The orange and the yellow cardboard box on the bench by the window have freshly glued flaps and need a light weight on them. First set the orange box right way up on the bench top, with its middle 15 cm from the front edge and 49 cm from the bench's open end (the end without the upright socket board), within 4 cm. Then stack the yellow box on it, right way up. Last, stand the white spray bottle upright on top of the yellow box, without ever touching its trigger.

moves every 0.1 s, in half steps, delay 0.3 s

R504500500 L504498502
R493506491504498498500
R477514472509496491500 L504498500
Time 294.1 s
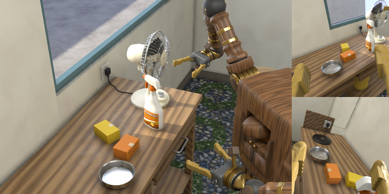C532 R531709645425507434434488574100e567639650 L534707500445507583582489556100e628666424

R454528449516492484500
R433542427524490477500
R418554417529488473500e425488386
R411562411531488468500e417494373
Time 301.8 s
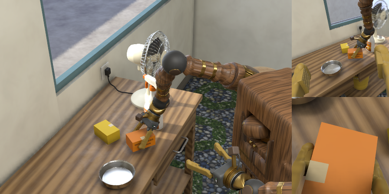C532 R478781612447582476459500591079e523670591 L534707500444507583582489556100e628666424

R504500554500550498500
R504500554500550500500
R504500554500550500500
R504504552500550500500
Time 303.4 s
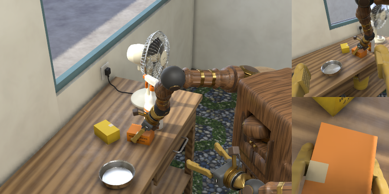C532 R477790635446582520534500594079e521682584 L534706500444507583582489556100e628666424

hold
R504500502
R504492500
R506468499
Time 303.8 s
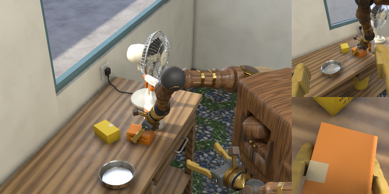C532 R477790635446582520534500594086e521682583 L534707500444507583582489556100e628666424

R506440499
R494412501500506500500
R472398505500516500500
R439416513500530498500e519434526
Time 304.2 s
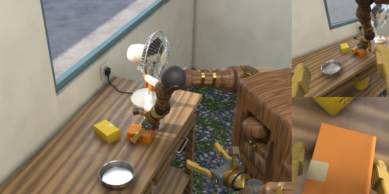C532 R478788635446582520534500594100e521681583 L534707500444507583582489556100e628666424

R406444521500540498500e501472540
R384468525500548498500
R372478527502552500500
R372482529502552502500
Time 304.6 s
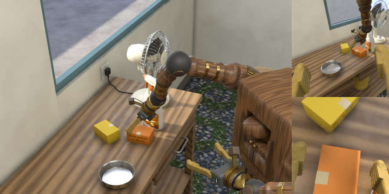C532 R472774635448582524543500590100e526667585 L535706500444507583582489556100e628666424

R378490528500550502500 L504498502
R404510525500542502500
R434526520500530502500e461600563
R467528514e471584542
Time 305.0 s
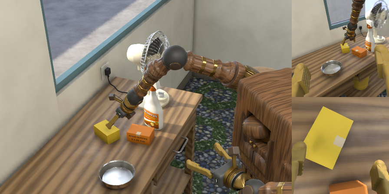C532 R452771639457582538565499576100e524666596 L534706500444507583582489556100e628666424

Re480562522
hold
hold
hold
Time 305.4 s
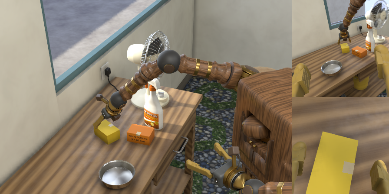C532 R441774642464582545577499564100e519676606 L534707500444507583582489556100e628666424

hold
hold
hold
R506500497500500500500
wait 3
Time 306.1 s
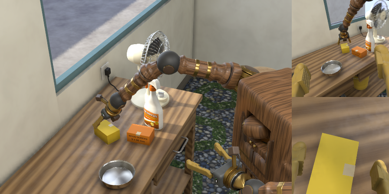C532 R440775643464582545577499563100e519677607 L534707500444507583582489556100e628666424

R504512500
R502528500
R500540502
R498546502
R500546502500498500500
R500546502
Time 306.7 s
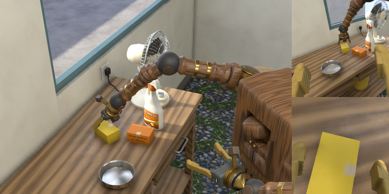C532 R440777643464582545577499563100e518679607 L534707500444507583582489556100e628666424

R500544500
R500542500500498502493
R504530500
R504516500500498502461
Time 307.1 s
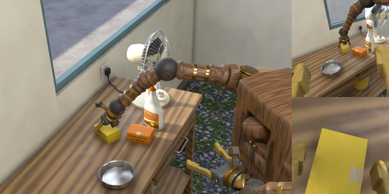C532 R439784643464582545577499564100e516686607 L534707500444507583582489556100e628666424

hold
hold
R506498497
R506496497
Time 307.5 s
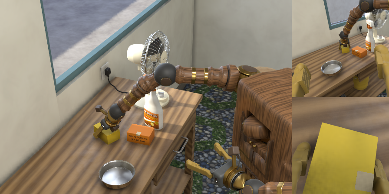C532 R438790643464582544577499564083e516691608 L534707500444507583582489556100e628666424

R506490497
R506482497
R506464499
R506444497
R506420497
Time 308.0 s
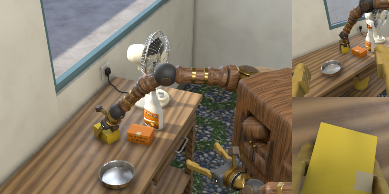C532 R438790643463582544577500564079e516691608 L534707500444507583582489556100e628666424

R506404497
R506406497
R506422499
R506450499
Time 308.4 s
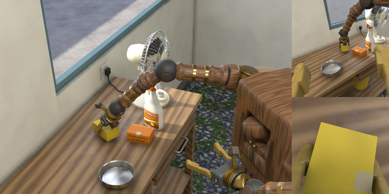C532 R438783643463582544577500564079e516685608 L534707500444507583582489556100e628666424

hold
hold
hold
hold
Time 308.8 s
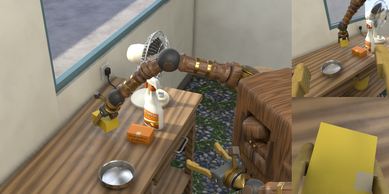C532 R438771643463582544577500564079e519675610 L534707500444507583582489556100e628666424

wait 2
R525496493500492500500
R547496489500482500500
R579496483500472500500
R600496479500462500500
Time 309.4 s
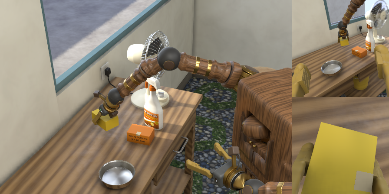C532 R438770643463582544577500564079e519675610 L534707500444507583582489556100e628666424

R616498475500458498500
R624500474500456498500e520492395
R626502474500456498500e518510393
R626502476500456498500
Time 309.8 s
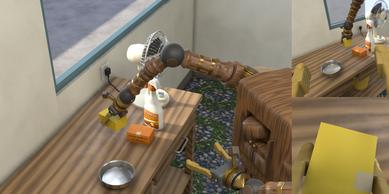C532 R449770641456582538566500575079e522668604 L534707500445507583582489556100e628666424

R613510481500460498500
R593520485500468498500
R565532491500478498500
R538536494
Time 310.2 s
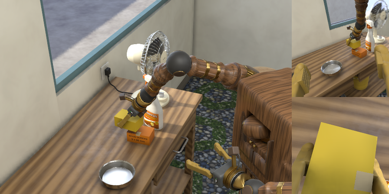C532 R467770636449582526545500589079e527667584 L534707500445507583582489556100e627666424

R520532498
R510524501
R506514499
R506506501
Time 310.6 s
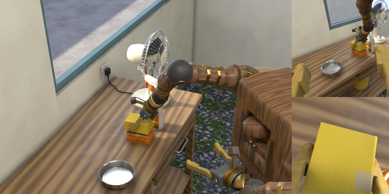C532 R476774635446582520535499594079e527672577 L534707500444507583582489556100e627666424

hold
hold
R506502501498500500521
hold
R504498502
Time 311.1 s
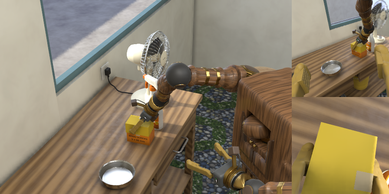C532 R477777635446582520534499594079e526675577 L534707500444507583582489556100e627666424

R504492500
R506470499
R510442499
R514408498
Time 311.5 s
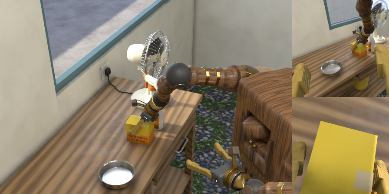C532 R477777635446582520534500594100e526675577 L534707500444507583582489556100e627666424

R516380500500502500500e554392516
R519364504500506500500
R519356510500510500500
R522356514500514498500
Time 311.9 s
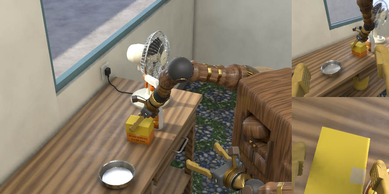C532 R477770634446582520534500594100e529668578 L534707500444507583582489556100e627666424

R524362519500516496500
R518360520502516500500e630366727
R515360522502516504470e633404749
R526372531502522504500e616442702
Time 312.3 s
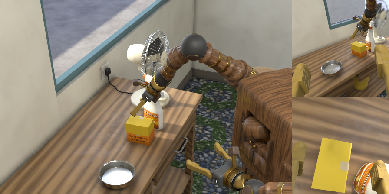C532 R480748635447582522539500592100e542646583 L534707500445507583582489556100e627666424

R547392545500528500500e585468593
R568420563498536498500e549482492
R584454581500542498500e518490444
R584482585500542500500e494498444
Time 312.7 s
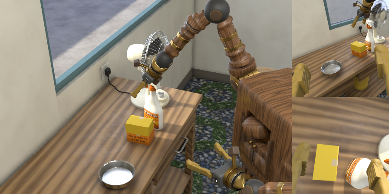C532 R482727639449581528548500588081e566627614 L534707500445507583582489556100e627666424

R572492580500538504500
R553496560500528504500
R532498535
hold
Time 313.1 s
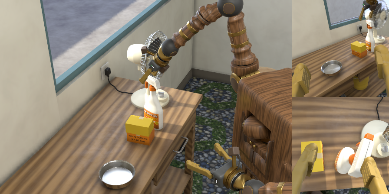C532 R494719649458583537564499577070e576623613 L534707500444507583582489556100e627666424

hold
R507500505
hold
R504498504500500500500
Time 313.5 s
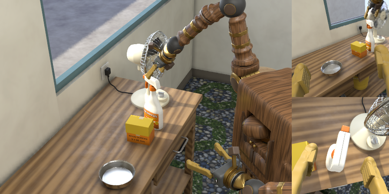C532 R500719656460582542573500569070e577623610 L534707500444507583582489556100e627666424

hold
hold
R501518506
R497536508
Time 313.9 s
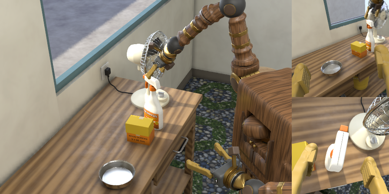C532 R500719656461582542573500568070e577623610 L534707500444507583582489556100e627666424

R493552511500498500500
R491558511
R491558513500496500500
R495554513500498500474
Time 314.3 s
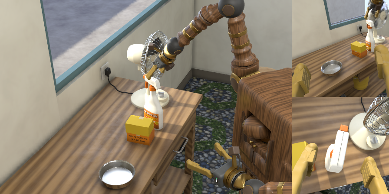C532 R500721657461582542573500568070e574623610 L535706500444507583582489556100e627666424

R497538508500498500500
R499522506500498500460
R502508504500500500461
R504500502
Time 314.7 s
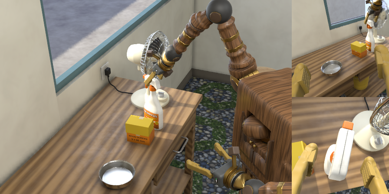C532 R498730659460582541572500569065e563627607 L534707500444507583582489556100e628666424

R502498502
R502496502
hold
hold
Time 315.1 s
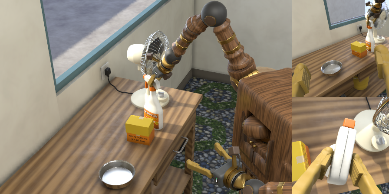C532 R498733659460582541572500569023e560629606 L535706500444507583582489556100e628666424

hold
hold
hold
R504494502
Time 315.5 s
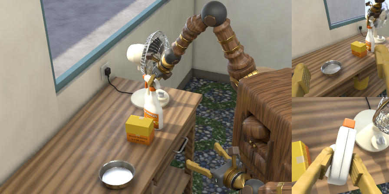C532 R498733659461582541572500569023e560629606 L534707500444507583582489556100e627666424

hold
hold
hold
R504490502 L504494500
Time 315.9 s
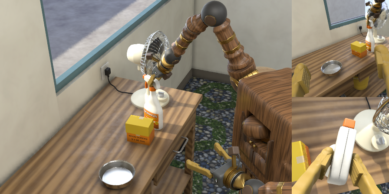C532 R498733659461582541572500569023e560629606 L534707500444507583582489556100e627666424

R504480502e481496494 L504486500e469484508
R504464502e479482494 L504470500e469468508
R504448502e481464492 L506452499e469450508
R504432502e490452497 L506436499e473438509
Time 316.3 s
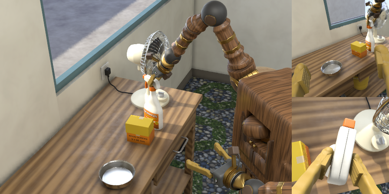C532 R498733659461582541572500569023e560629606 L534706500444507583582489556100e628666424

R506424501e496446500 L506432499e473434509
R506426501502498502500e492448499 L506434499e471436507
R506428501e487448495 L506438499e469436508
R504434502e481450494 L504440500e469438508
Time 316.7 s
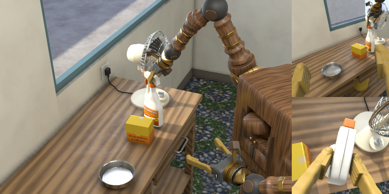C532 R498727659461582541572500569023e561623607 L534700500444507583582489556100e628660424

R504436500e479452496 L504442500e467438508
R504438502e477454495 L504442500e466440506
R506438501e477454495 L506442499e466440506
R506438501e477454495 L506442497e466440506
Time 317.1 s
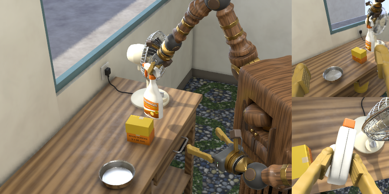C532 R498716659460582541572500570023e563613607 L534690500444507583582489556100e628651424

R504436500e479452496 L506442499e467438508
R504442502e473456493 L504446500e464442506
R504452502e464464488 L504456500e460450505
Re460482486 Le460466505
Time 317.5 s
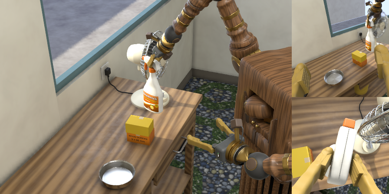C532 R498707659460582541572500570023e563604607 L534682500444507583582489556100e628642424

hold
hold
hold
hold
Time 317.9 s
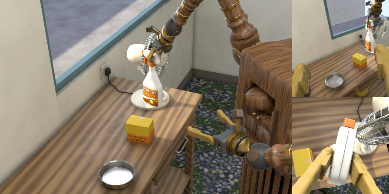C532 R498700659460582541571500570023e561597606 L534674500444507583582489556100e628635424

hold
hold
hold
hold
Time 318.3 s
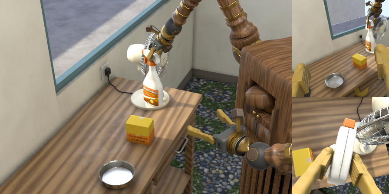C532 R498700659460582541572500570023e560596606 L534674500444507583582489556100e628634424

hold
L506498499
hold
hold
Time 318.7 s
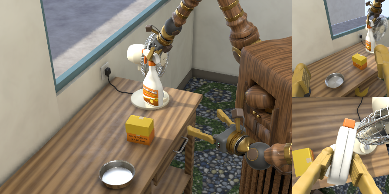C532 R498700659460582541572500570023e560596606 L534674500444507583582489556100e628634424

R494494483500492502500
R482494464500482502500
R465494438500470502500
R455494421500460500500
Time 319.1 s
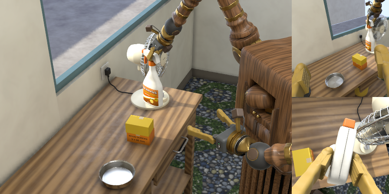C532 R498700659460582541572500570023e561596606 L534674500444507583582489556100e628634424

R447494407500454500500
R445494404500452502500
R447500409500454502500
R455510421500460502500
